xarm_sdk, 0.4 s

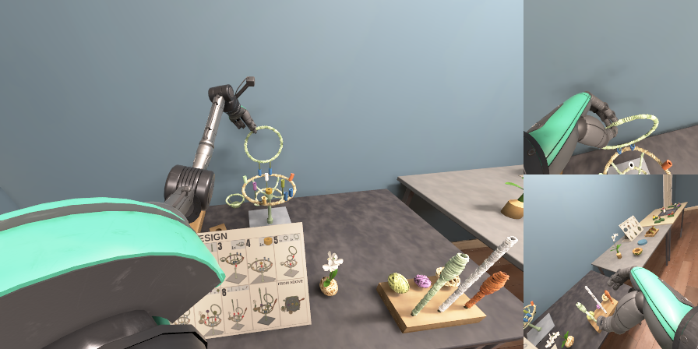R 431 -265 498, 20 81 -55, 97 -23 0, 60, tips 15 9 124, 24 85 125, 7 85 125, -10 40 66, -21 39 60. L 571 669 438, 46 -24 -86, -50 -87 -2, 1, tips 14 -39 123, 23 -54 125, 6 -55 124, -10 -43 56, -22 -42 51. Base. Head 48 28. Camera 91 68 665, 56 66 -50, 74 -67 -5
right.set_servo_cartesian([431.3, -264.7, 498.0, 179.6, -56.7, 77.0])
right.set_gripper_position(534)
right.move_thumb(14.9, 9.4, 124.3)
right.move_index(23.8, 84.6, 125.1)
right.move_middle(6.7, 84.7, 124.9)
right.move_ring(-9.7, 40.5, 66.4)
right.move_little(-21.0, 38.8, 59.7)
left.set_servo_cartesian([570.6, 668.9, 438.2, -178.6, -31.1, -30.8])
left.set_gripper_position(7)
left.move_thumb(13.9, -38.8, 123.3)
left.move_index(22.6, -54.2, 124.9)
left.move_middle(5.6, -55.0, 124.0)
left.move_ring(-10.3, -43.0, 55.7)
left.move_little(-22.2, -42.0, 50.9)
base.move(0.0, 0.0, 0.0)
head.move(48.3, 27.6)

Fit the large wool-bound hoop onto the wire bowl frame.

right.set_gripper_position(537)
right.move_little(-20.8, 38.7, 59.7)
left.set_servo_cartesian([570.8, 669.0, 428.2, -178.6, -31.1, -30.8])
left.set_gripper_position(0)
left.move_thumb(16.4, -61.8, 113.3)
left.move_index(20.4, -41.2, 119.3)
left.move_middle(5.3, -45.2, 119.4)
left.move_ring(-10.6, -42.4, 56.2)
left.move_little(-21.5, -41.5, 50.9)
head.move(48.2, 27.5)
